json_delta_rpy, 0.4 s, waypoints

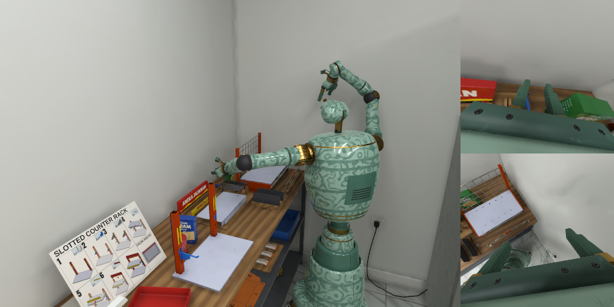R 416 -141 599, 49 0 -87, 38 -90 21, 110. L 525 598 148, 87 31 -39, 43 -85 29, 30. Base. Camera -1322 1096 900, 90 -30 -31, -32 -95 -3

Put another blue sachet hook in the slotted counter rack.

{"right": {"position": {"x": 0.0, "y": 0.1, "z": 0.0}}, "left": {"position": {"x": 4.1, "y": -0.9, "z": -25.9}, "rotation": {"roll": -0.5, "pitch": 16.8, "yaw": 17.2}}, "base": {"forward": 0.1, "left": -0.2, "turn_left": 0.0}}
